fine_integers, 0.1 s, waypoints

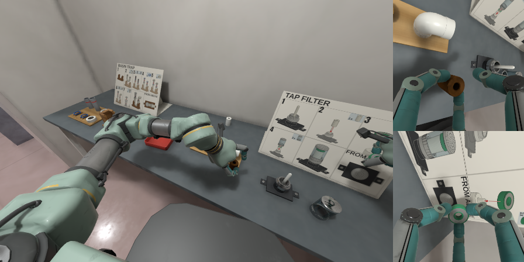R 502 -460 173, 55 -29 -79, 31 -80 51, 27, tips 0 -21 146, 17 12 147, -20 12 146. L 423 -41 106, 32 -53 -79, 41 -67 62, 37, tips 0 34 147, 21 -11 147, -19 -11 147. Base. Head 15 40. Camera 107 21 502, 74 20 -64, 26 -97 0
50239,-46001,17269,25381,6327,6738,2712,0,-2073,14603,1690,1190,14657,-1972,1235,14600,42334,-4063,10620,24004,6700,2316,3691,0,3353,14677,2122,-1108,14720,-1918,-1055,14684,0,0,0,2603,6970

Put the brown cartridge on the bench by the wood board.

50221,-45986,17219,25443,6398,6629,1253,-100,-1309,14316,764,707,14262,-1098,699,14203,42255,-3426,5447,23923,7113,2433,2194,0,3368,14680,1373,-1008,14491,-1053,-914,14390,24,7,3,2508,6986
